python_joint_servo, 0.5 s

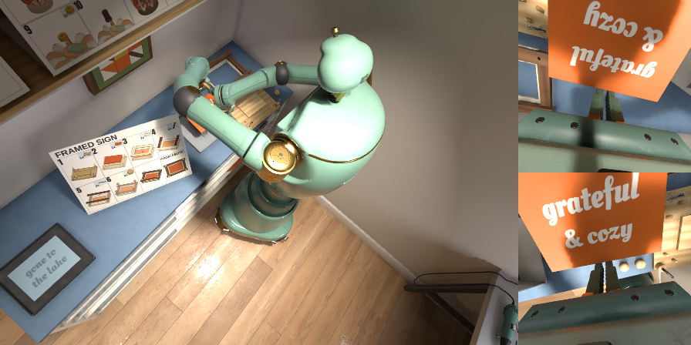R joints 60 -5 -78 84 94 -122 125, 379 92 866, 1 0 -100, -2 -100 0, 6. L joints 97 12 -123 74 121 -70 -104, 526 85 867, -1 -1 -100, 2 100 -1, 7. Torso joints 348. Base. Camera 13 659 1986, 7 -42 -90, -73 -64 24
right.servo_j([1.047, -0.080, -1.362, 1.468, 1.633, -2.136, 2.181])
right.gripper.move(0.006)
left.servo_j([1.701, 0.216, -2.141, 1.293, 2.108, -1.214, -1.810])
left.gripper.move(0.007)
torso.move(0.348)
base.move(0.000, 0.000, 0.000)

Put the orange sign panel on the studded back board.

right.servo_j([1.049, -0.077, -1.361, 1.468, 1.623, -2.137, 2.178])
right.gripper.move(0.008)
left.servo_j([1.700, 0.216, -2.141, 1.296, 2.121, -1.222, -1.809])
left.gripper.move(0.008)
base.move(-0.004, 0.002, -0.041)
